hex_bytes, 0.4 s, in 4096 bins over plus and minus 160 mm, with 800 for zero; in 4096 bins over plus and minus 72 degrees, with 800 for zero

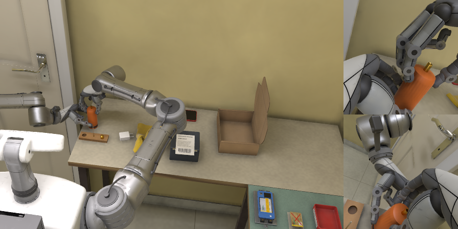R -279 1145 1338, 0 100 0, -92 0 39, 35, tips 14 24 134, 26 74 135, 7 76 135, -11 47 60. L -285 1208 1341, 87 50 -8, -9 1 -100, 33, tips 15 -26 134, 27 -75 136, 7 -75 135, -11 -47 60. Base. Camera 1241, 4 65 76, 100 -6 0

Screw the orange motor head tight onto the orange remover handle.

7FD8047F4800800800A587F472182B80D85F81A8088858278008008008587F27CA800800800A9A7C3A228D682B6D385D80D6D5876800800800800800800
